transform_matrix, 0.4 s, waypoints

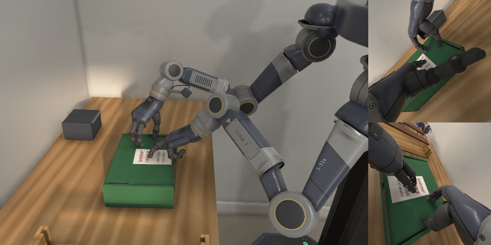R 611 -53 93, 2 1 -100, 68 74 2, 46, tips 14 21 124, 24 79 125, 6 84 125, -10 41 65, -21 39 59. L 500 38 78, 2 0 -100, -98 19 -2, 96, tips 123 -11 37, 30 -133 108, 3 -137 115, -9 -33 67, -19 -34 62. Base. Camera 458 761 608, 4 -87 -48, -100 -5 2
right matrix: -0.737 0.676 0.020 0.611 0.676 0.737 0.009 -0.053 -0.009 0.020 -1.000 0.093; gripper: 0.046; thumb: 0.014 0.021 0.124; index: 0.024 0.079 0.125; middle: 0.006 0.084 0.125; ring: -0.010 0.041 0.065; little: -0.021 0.039 0.059
left matrix: -0.191 -0.981 0.020 0.500 -0.981 0.191 -0.002 0.038 -0.002 -0.020 -1.000 0.078; gripper: 0.096; thumb: 0.123 -0.011 0.037; index: 0.030 -0.133 0.108; middle: 0.003 -0.137 0.115; ring: -0.009 -0.033 0.067; little: -0.019 -0.034 0.062
base: 0.000 0.000 0.000

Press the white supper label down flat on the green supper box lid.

right matrix: -0.738 0.675 -0.005 0.594 0.675 0.738 0.000 -0.054 0.003 -0.003 -1.000 0.086; gripper: 0.049; thumb: 0.015 0.014 0.124; index: 0.024 0.080 0.125; middle: 0.006 0.080 0.126
left matrix: -0.195 -0.981 -0.002 0.485 -0.981 0.195 0.003 0.038 -0.002 0.003 -1.000 0.074; gripper: 0.093; thumb: 0.124 -0.011 0.037; index: 0.030 -0.135 0.106; middle: 0.008 -0.125 0.122; little: -0.019 -0.033 0.062
